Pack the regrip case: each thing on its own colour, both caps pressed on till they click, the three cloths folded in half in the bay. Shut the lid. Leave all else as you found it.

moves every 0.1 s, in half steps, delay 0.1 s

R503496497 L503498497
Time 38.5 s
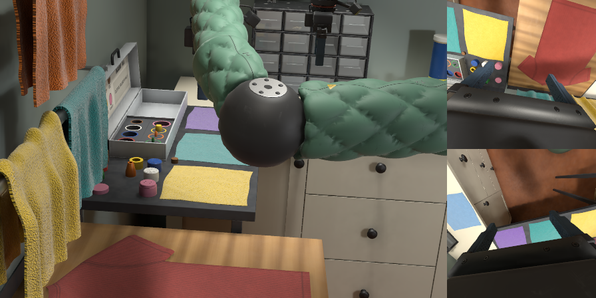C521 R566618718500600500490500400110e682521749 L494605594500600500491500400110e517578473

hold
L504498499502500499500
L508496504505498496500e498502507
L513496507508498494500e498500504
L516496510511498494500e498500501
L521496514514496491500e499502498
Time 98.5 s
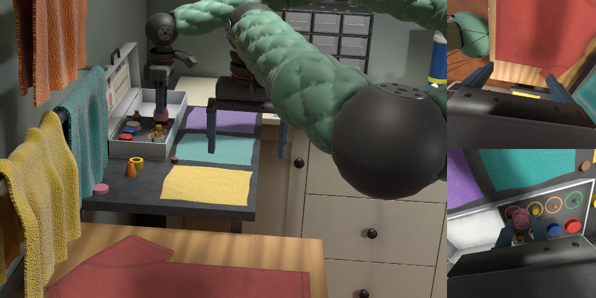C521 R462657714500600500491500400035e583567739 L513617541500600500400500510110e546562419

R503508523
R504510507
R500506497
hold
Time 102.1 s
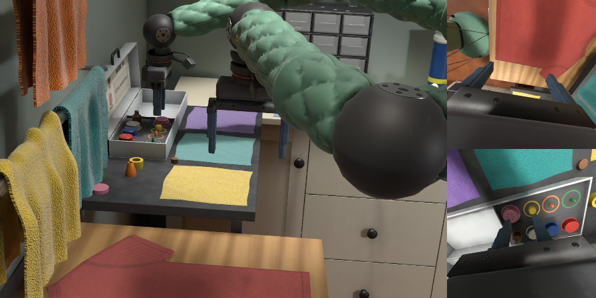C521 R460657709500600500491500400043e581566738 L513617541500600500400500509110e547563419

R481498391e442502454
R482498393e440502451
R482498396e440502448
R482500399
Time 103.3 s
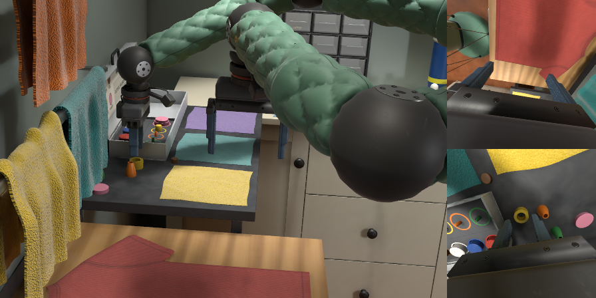C521 R451668662500600500490500400043e558568717 L513617541500600500400500510110e546563419

R503496500
hold
R502498499
R503510500
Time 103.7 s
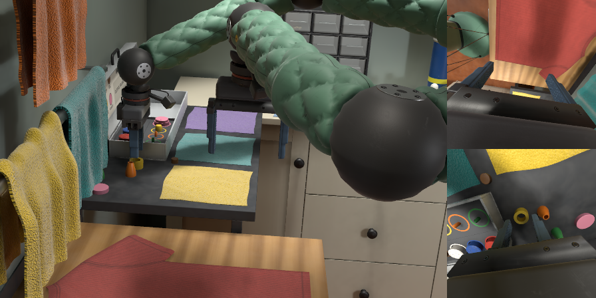C521 R451668662500600500491500400043e558569717 L513617541500600500400500510110e546562419

R503522500
R503530500
R503530500
R503518500
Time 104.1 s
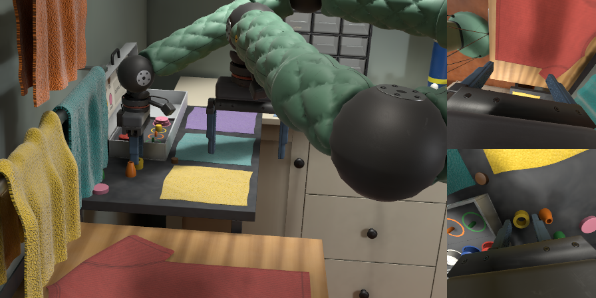C521 R451674662500600500491500400043e557572717 L513617541500600500400500510110e546563419

hold
hold
R503494500500500500497
hold
hold
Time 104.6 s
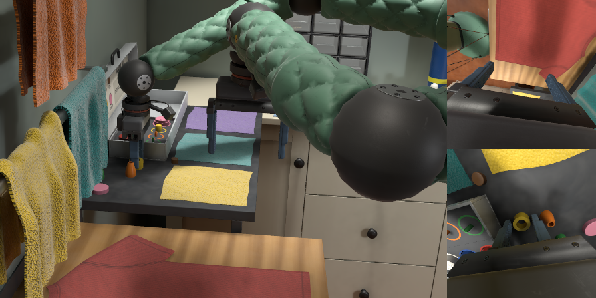C521 R452675662500600500491500400043e557573717 L513617541500600500400500510110e546562419

R502498499501500502497
hold
R503496500500500500497
R503496500
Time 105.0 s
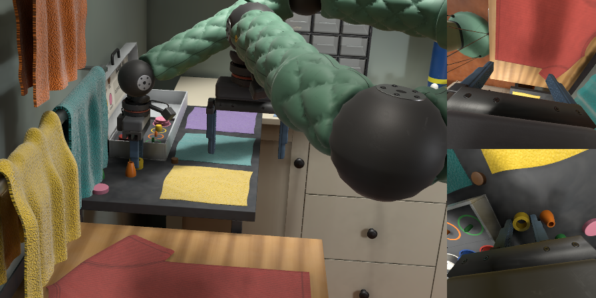C521 R451675662500600500491500400034e557573717 L513617541500600500400500510110e546563419

R503496500500500500497
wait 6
R503498500
hold
hold
R503482500
R503468500e490490488
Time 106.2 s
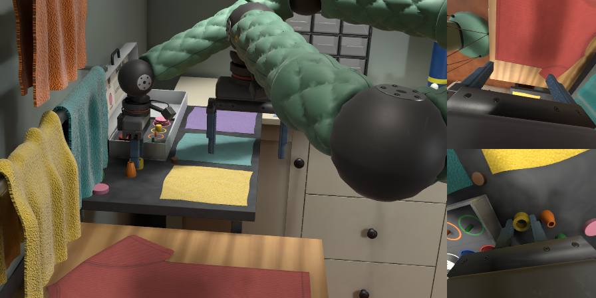C521 R452675662500600500491500400033e557573717 L513617541500600500400500510110e546562419

R500456500
R502456499
R502458499
R503458503
